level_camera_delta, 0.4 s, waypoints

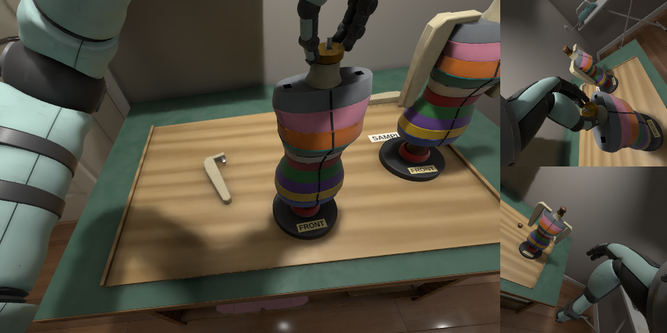R 435 36 51, 4 98 17, 21 -17 96, 81, tips 13 -20 98, 18 98 99, 3 99 100. L 70 102 243, 1 100 4, -85 3 -53, 29, tips 13 -18 104, 18 -59 105, 3 -59 106. Base. Head 18 31. Camera 442, -8 75 65, 99 10 0

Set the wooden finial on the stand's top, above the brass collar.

R500500500t500500500i500500500m500500500 L500456498500500500513t500505500i500493500m500492500 B500500500 E499500
